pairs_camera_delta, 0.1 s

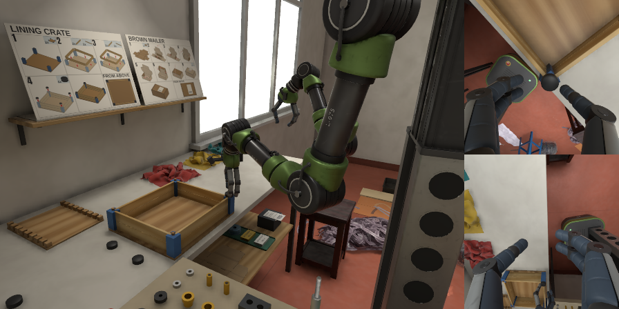R 234 -149 1338, -10 93 34, 87 25 -43, 44, tips 0 -31 146, 12 30 146, -12 30 146. L -6 123 1062, -2 96 27, -23 -27 94, 58, tips 0 38 145, 12 -36 146, -12 -37 146. Base. Camera 553, 2 -95 -31

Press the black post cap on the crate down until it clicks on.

R: position x=+0 y=+0 z=+0 rotation rx=+0.1 ry=+0.0 rz=+0.0 grip=+1 thumb thumb_x=+0 thumb_y=+0 thumb_z=+0 index index_x=+0 index_y=+1 index_z=+0 middle middle_x=+0 middle_y=+1 middle_z=+0 | L: position x=+4 y=+6 z=-17 rotation rx=+1.3 ry=-0.1 rz=+0.5 grip=+1 thumb thumb_x=+0 thumb_y=+0 thumb_z=+0 index index_x=+0 index_y=+0 index_z=+0 middle middle_x=+0 middle_y=+0 middle_z=+0 | base forward=+0 left=+0 turn_left=+0.0
